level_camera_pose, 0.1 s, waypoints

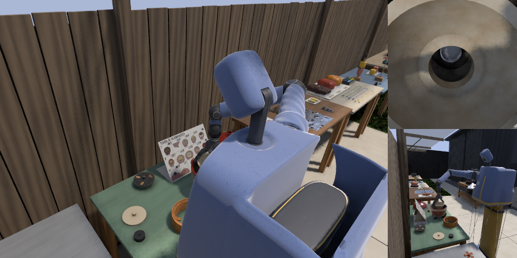R 151 994 1248, 0 100 0, -91 1 40, 152, tips 0 -110 165, 15 106 168, -15 107 168. Base. Camera 1211, 2 51 86, 100 -3 0
R538749562500600500409501540152t500500500i500500500m500500500 B500500500

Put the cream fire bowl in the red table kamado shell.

R538750562501600499409501540152t500524512i500481509m500477511 B500500499
